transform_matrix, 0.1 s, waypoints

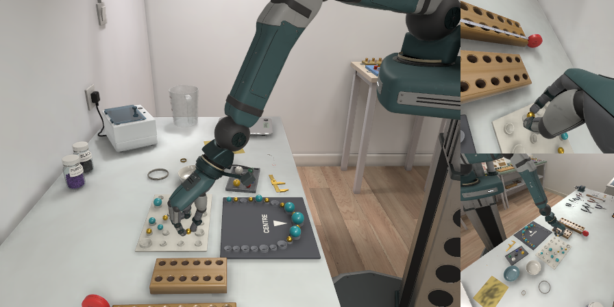R 505 450 54, 7 -6 -100, 63 78 0, 2, tips 15 35 124, 16 59 125, 7 44 68. Camera 172 1036 570, 33 -83 -44, -93 -36 -1
matrix: -0.777 0.625 0.071 0.505 0.622 0.781 -0.057 0.450 -0.091 0.000 -0.996 0.054; gripper: 0.002; thumb: 0.015 0.035 0.124; index: 0.016 0.059 0.125; middle: 0.007 0.044 0.068

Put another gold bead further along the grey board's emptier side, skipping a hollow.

matrix: -0.820 0.562 0.105 0.474 0.556 0.827 -0.082 0.446 -0.133 -0.009 -0.991 0.051; gripper: 0.000; thumb: 0.016 0.039 0.123; index: 0.017 0.055 0.124; middle: 0.006 0.044 0.068
